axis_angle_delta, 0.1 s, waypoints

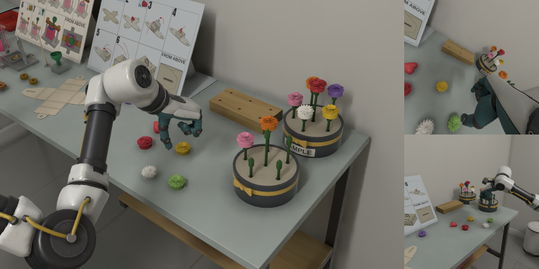R 480 -466 113, 1 -1 -100, 81 -59 1, 37, tips 15 11 124, 15 82 125, 6 43 75, -10 40 66, -22 39 59. Base. Camera -220 -827 725, 72 32 -61, 37 -93 -5

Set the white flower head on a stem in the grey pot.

position: -1.8 4.6 -2.4; rotation: 0.22 0.46 -0.86 1.0; gripper: 3.7; thumb: 0.0 0.0 0.0; index: 0.0 0.0 0.0; middle: 0.0 0.0 0.0; ring: 0.0 0.0 0.0; little: 0.1 0.0 0.0
base: 0.0 0.0 0.0
